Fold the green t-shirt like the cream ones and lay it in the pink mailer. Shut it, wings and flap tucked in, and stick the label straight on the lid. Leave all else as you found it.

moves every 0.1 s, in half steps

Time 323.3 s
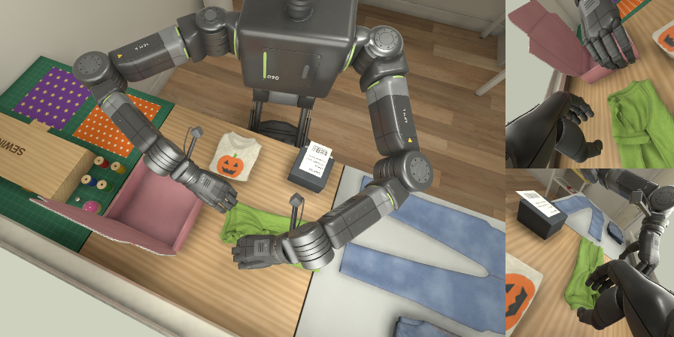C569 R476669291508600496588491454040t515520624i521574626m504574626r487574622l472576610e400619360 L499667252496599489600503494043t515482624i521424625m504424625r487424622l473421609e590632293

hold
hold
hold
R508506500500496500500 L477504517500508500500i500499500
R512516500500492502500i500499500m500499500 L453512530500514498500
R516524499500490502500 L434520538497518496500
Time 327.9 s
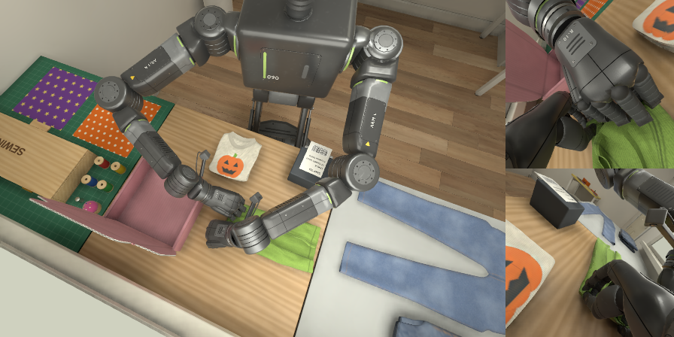C569 R484692288517598494593482468000t517546621i525557625m504556625r487552622l472554610e405634354 L475692264502599488596495472000t518454621i523440626m503445624r487448622l473445610e564641297

Rt503524487r500499500 Li496522491l500501500
Rt503525486i492482492r500499500
R502498502500500502500l501499500 L502498502t502476487r500501500
R502484502501500506500 L504482501500500502500
R504466501502500508500i501479491 L506466499501500504500m502507497l500501500
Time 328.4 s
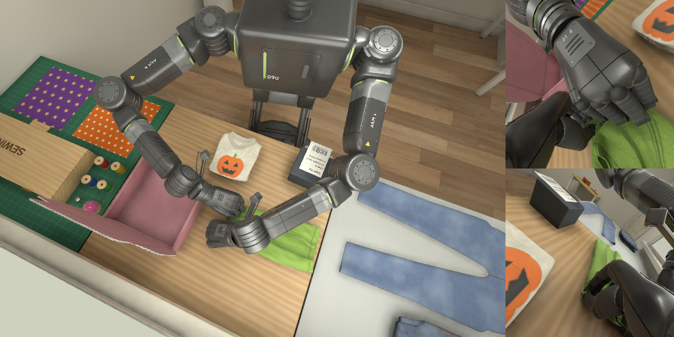C569 R484692288516599495593483468000t514546621i518558626m504556625r487551622l473552610e405634354 L475692265502599488596495472000t516454621i516439626m503446624r487449622l473446610e564641297

R508458498502500508500 L508458498
R510460500501500506500 L508462500501500504500t502479489i504522492
R512464500501500506500 L511466502t501486494i504517494m501504498
R510468500501500506500 L510470500t499493498i502513496m500502499
R510478498i502478491 L508478498500500502500
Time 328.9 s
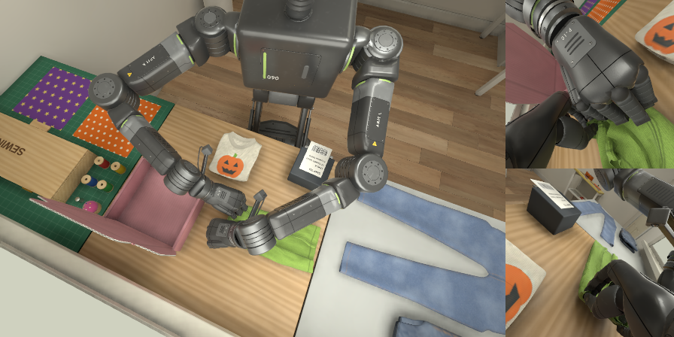C569 R485683287510599496594489468000t514546621i517558626m504556625r487551622l473552610e405628351 L477683264499599489596497472000t520454621i521439626m504447624r487449622l473447610e568638296

Li499514496m500502500
Rm501490495r500499500
Rt503525487m500490495 Lr500501500l500501500
Lt498490496m500502499
R504492501m500489495l500499500e501490496 L504494501
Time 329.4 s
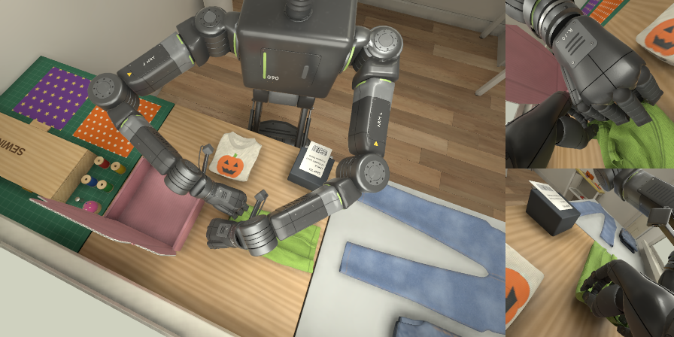C569 R486682287510599496594489468000t517547621i526556626m504556625r487550622l473552610e406628351 L477682264499599489596498472000t519455622i521440627m504448624r487449622l473448610e568638295

R519470494503500504500t503525486r500499500 L522472496503500504500i499514495r500501500
R538446488504500507500i494479491m501489495 L540446486504500509500
R556436483504500511500r500499500l500499500 L559434478504500511500e555480489
R563440481502500512500i496478490 L567440476504500511500e557482490
R571450477502500512500i501476490m502489495 L574450475506500511500e560490494
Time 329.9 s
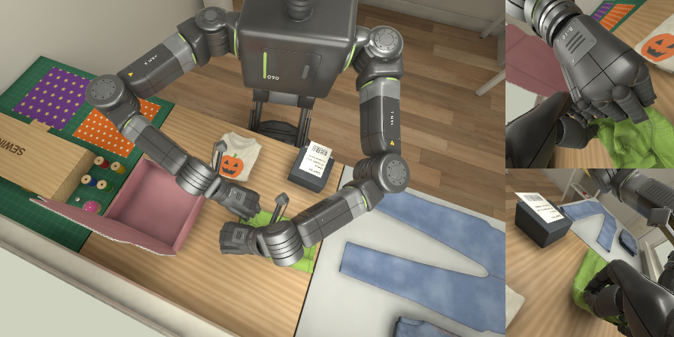C569 R496670283503600499595497468000t515548621i519558627m503555625r487549622l473551610e412620342 L488670259492599492596506472000t519455622i520440627m504448624r487450622l473448610e578635294

R576460474504502511500 L580460471506500511500e563500499
R582472473504502511500t504525486r500499500 L584472471507500513500t498488495i500515495m500502499e562506502
R584480473503500514500t503526485i498476489 L586480470507500513500t498490496i500514495
R585490475503500514500m501489494l500499500 L586492470507500513500
R582498473503500514500e591482445 L586500470507500513500l500501500
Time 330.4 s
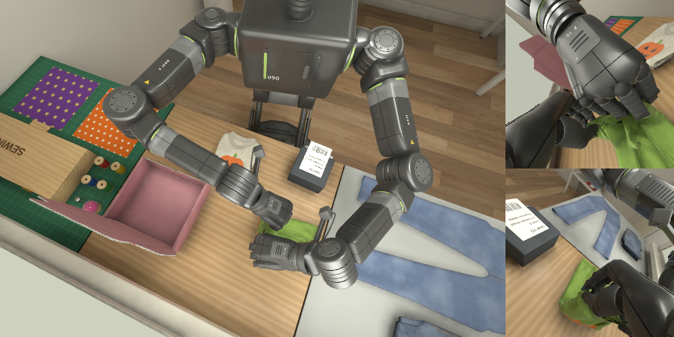C569 R513665277493600502594507467000t518548621i523557627m504554625r487548622l473550610e429613326 L506665253482598497595516472000t519455622i521440627m504448624r487450622l473448610e593636294

R580510473504500511500e594490450 L585512468505500513500
R578520474504500511500e594496458 L581520469504500511500
R575530477502500512500m501489495 L578532472504500511500
R569538478502500512500 L572538475506502511500
R563544479502500510500 L565544479506502509500
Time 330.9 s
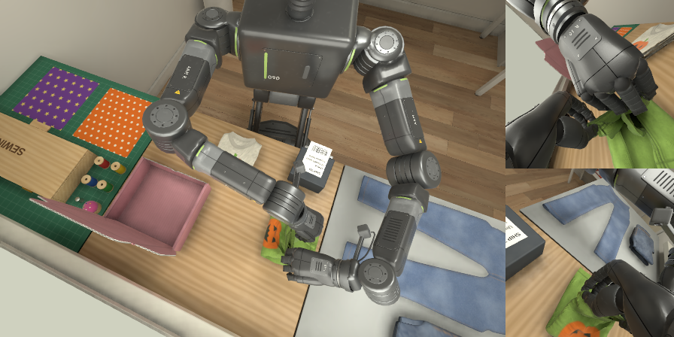C569 R533672270482598506593519468000t518548621i524557627m503553625r487548622l473549610e452613316 L527672245471596502592529473000t519455622i521440627m504448624r487450622l473449610e603642298

R558546482502500508500 L557546480504500507500
R550550484501500506500r500499499e573542489 L551550481504500507500
R540548488501500506500e564546493 L544548485503500505500
R525532493 L525532491
L510514498500500500500
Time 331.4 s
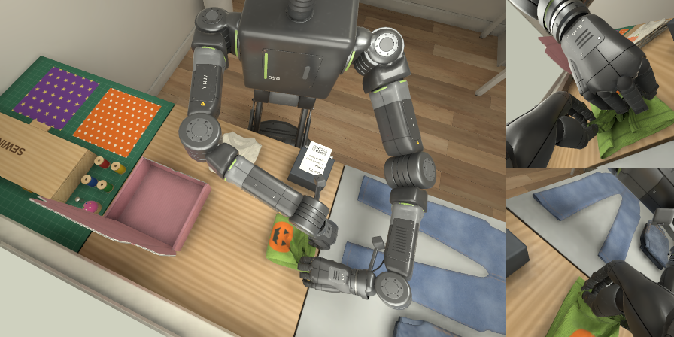C569 R544683266477597508592524468000t518548621i524557627m503553625r487548621l473549610e469621314 L537683241466594505590534474000t519455622i521440627m504448624r487450622l473449610e604646299

hold
hold
hold
hold
hold
L496496503
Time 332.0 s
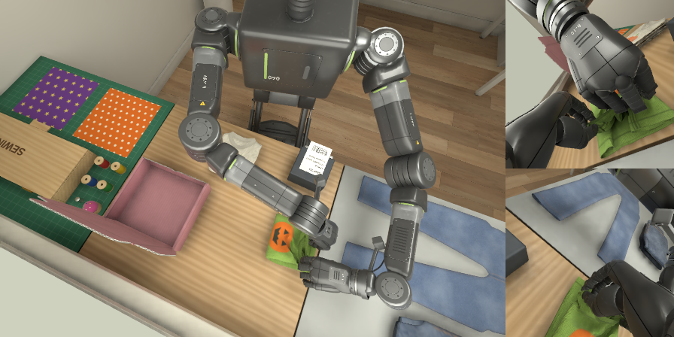C569 R543683266477597508592524468000t518548621i524557627m503553625r487548621l473549610e469621314 L537683241466594505590534473000t519455622i521440627m504448624r487450622l473449610e604646299

R497498505
hold
hold
hold
R511510504501500504500e522516500 L508510498501500504500
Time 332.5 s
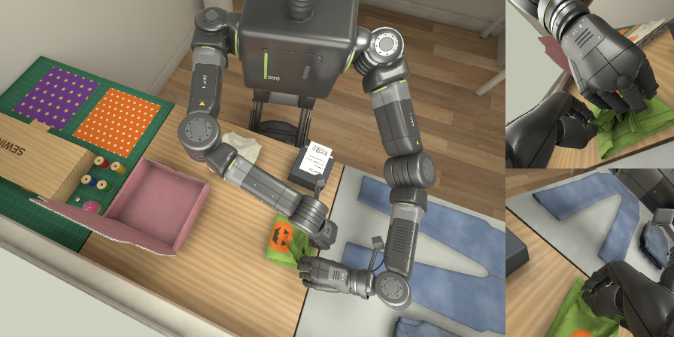C569 R543683267477597508592524468000t518548621i524557627m503553625r487548621l473549610e468621314 L537683241466594504590534473000t519455622i521440627m504448624r487450622l473449610e604646299

R522522506502500508500e537528503 L518524496502500508500
R524530507 L520530496
R515524505 L512524498
R506514507500500500500 L502512502
hold
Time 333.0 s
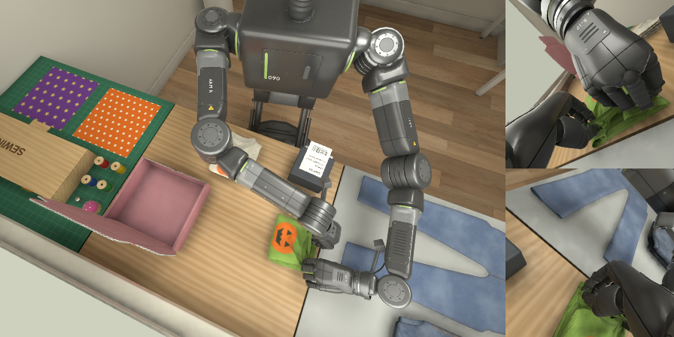C569 R547689267474596509591527468000t518548621i524557627m503553625r487548621l473549610e474626314 L540689240463593505589537474000t519455622i522440627m504448624r487450622l473449610e602648300

R499498504 L498498502t498488495i499515495
Lt498485493i499517494m501503498
Lt499482491i498519493m501504498
Rt502526486 Lt499480490i498519492
R500496502499500494500t501518491i496482492m501493496r500502500l500502500 L500496502499500496500t498487494i498515494m500502499r500498500l499498500
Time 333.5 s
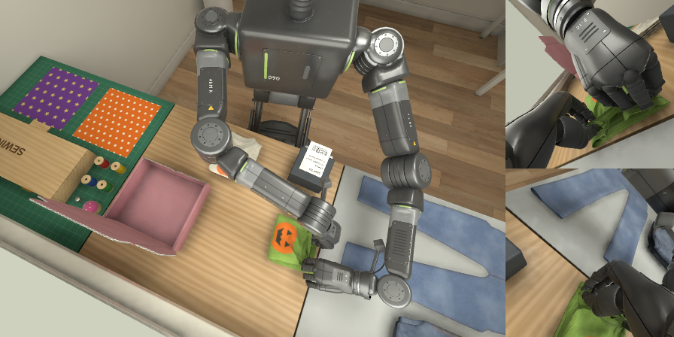C569 R547689267474596509591527468000t518548621i524557627m503553625r487548621l473549610e474626314 L540689240463593505589537474000t519455622i521440627m505448624r487450622l473449610e602648300

R502496502496500489500t499502499i497491496m501499498r500506500l500506500 L504496499498500490500t497499499i499508497m500498500r500494500l499494500
R504496501495500485500t498486503i498502499m501507500r500512500l499512500 L506496499495500487500t496511502i499499499m499491501r501494499l500492500
R504498501495500485500t498488504i498498499m501502500r500507500l500506500 L504496501495500487500t495510502i500502498m500494501r500493500l500495500
R504498501495500485500t499484503i498505499m501507500r500509500l500507500 L504496501495500487500t496515502i500495499m500489501r500492500l500494499
R504498499493500485500t500493501i499502500m500502500r500503500 L506496501495500487500t498507501i500498500m500497500r500494500l500495500
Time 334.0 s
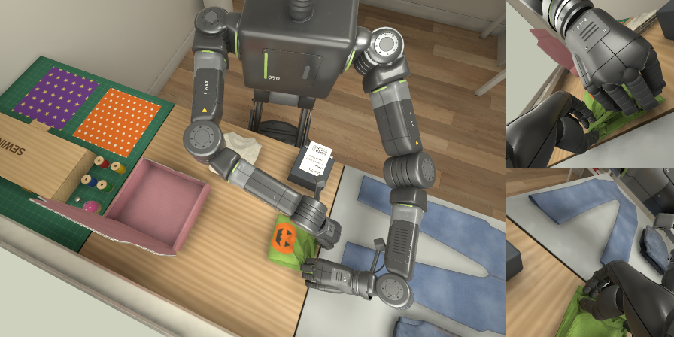C569 R549689267486599505593515468011t515533625i521559625m504560625r487560621l472560610e469629314 L542689239473596502592527472015t515468624i521439625m504438625r487440622l473440609e603646299

R508496498495500485500t500492500i500507500m500507500r500507500l500509500 L510496498495500485500t500508500i500493500m500493500r500491500l500493500
R512496498494500483500t500500499i500501500m500501500r500501500l500503500 L514496497495500485500t501501500i500498500m500498500r500496500l500494500e507480494
R516496497494500481500t500495500i500506500m500506500r500506500l500507499 L514496497494500483500t501506500i500493500m500493500r500492500l500491500
R514498497492500481500t500499500i500502500m500502500r500501500l500501499 L516496497496500482500t500502500i500497500m500498500r500497500l500496500
R514498497494500483500t500494500i500507500m500507500r500507500l500507500 L514496497494500483500t500507500i500493500m500493500r500493500l500492500
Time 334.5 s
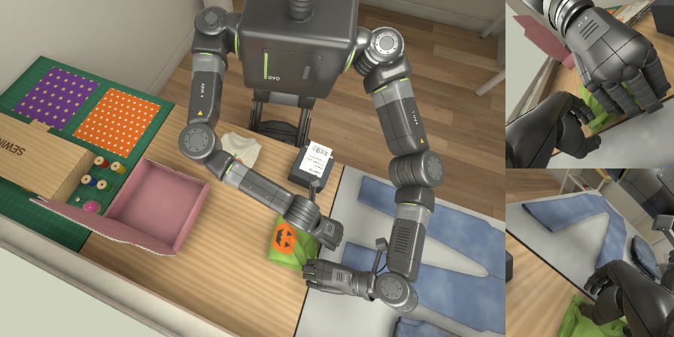C569 R553688266500600500595499467022t515528625i521565626m504566625r487566621l472568609e466633315 L546689238486599499595513472028t515474624i521432625m504432625r488431622l473430609e605642298

R514496497494500483500t500499500i500502500m500502500r500502500l500502500 L516494497495500485500t500502500i500498500m500499500r500498500l500498500
R522496496494500483500t500494500i500507500m500506500r500507500l500507500 L520494498494500483500t500507500i500494500m500494500r500494500l500493500
R527496494492500483500t500498500i500501500m500501500r500501500l500501500 L525492495496500482500t500502500i500498500m500498500r500498500l500498500
R531496492495500485500t500493500i500506500m500506500r500506500l500506500 L525492495494500483500t500505500i500495500m500495500r500495500l500495500
R529494494495500487500t500494500i500506500m500506500r500505500l500505500 L525488493495500485500
